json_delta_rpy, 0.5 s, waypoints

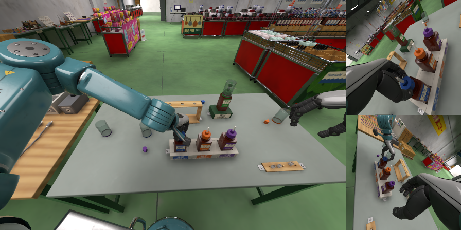R 437 -311 1093, 0 0 -100, 57 82 0, 44, tips 14 17 124, 24 76 125, 6 76 126. L 445 48 943, 0 0 -100, -95 32 0, 29, tips 16 -24 124, 24 -69 125, 6 -67 125. Base. Head 12 45. Camera 157 18 1342, 70 15 -70, 21 -98 0

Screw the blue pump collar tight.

{"right": {"position": {"x": 0.0, "y": -0.4, "z": -0.4}, "thumb": {"thumb_x": 0.2, "thumb_y": 0.1, "thumb_z": 0.0}, "index": {"index_x": 0.6, "index_y": 0.0, "index_z": 0.0}}, "left": {"position": {"x": -0.8, "y": -1.0, "z": -1.0}, "rotation": {"roll": -0.1, "pitch": 0.2, "yaw": -34.7}, "grip": 0.14, "thumb": {"thumb_x": 0.0, "thumb_y": -13.0, "thumb_z": -3.0}, "index": {"index_x": -1.0, "index_y": 8.0, "index_z": -1.9}, "middle": {"middle_x": 0.0, "middle_y": 5.5, "middle_z": -1.5}}}
